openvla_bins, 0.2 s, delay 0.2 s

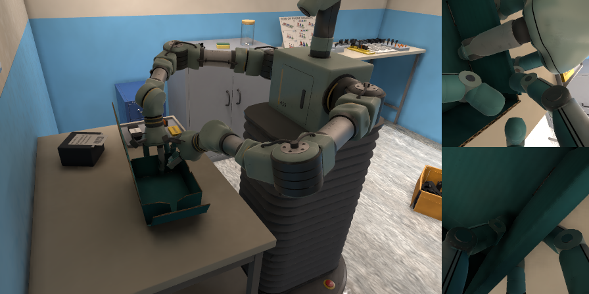R -203 72 1032, 6 95 32, -43 -26 86, 13, tips 0 -11 149, 10 10 150, -15 10 150. L -151 14 1003, -60 17 78, -36 -93 -7, 11, tips 0 2 148, 17 -10 108, -16 -9 109. Base. Camera 602, 3 -87 -50

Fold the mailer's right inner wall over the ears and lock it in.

128 128 128 128 127 128 25 128 128 128 128 128 128 128 128 128 128 130 129 128 128 128 32 128 127 127 128 128 128 128 128 128 128 128 128
